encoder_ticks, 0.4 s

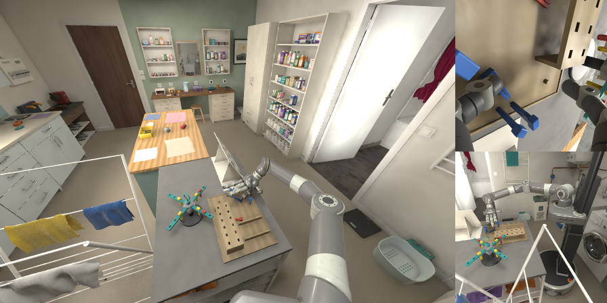R joints 29 92 77 64 -70 94 -125, 655 193 935, -36 59 -73, -39 62 69, 76, tips 0 -49 175, 30 123 159, 0 50 178, -30 123 159. Torso joints 854. Base. Camera 26 169 1739, 80 12 -58, 14 -99 0
2380,3091,2921,2777,1256,3119,622,76,0,-49,175,30,123,159,0,50,178,-30,123,159,854,0,0,2048

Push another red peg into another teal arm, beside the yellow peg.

2296,3076,2863,2637,1230,3279,395,89,0,-62,175,30,126,156,0,51,178,-30,125,156,853,0,0,2048
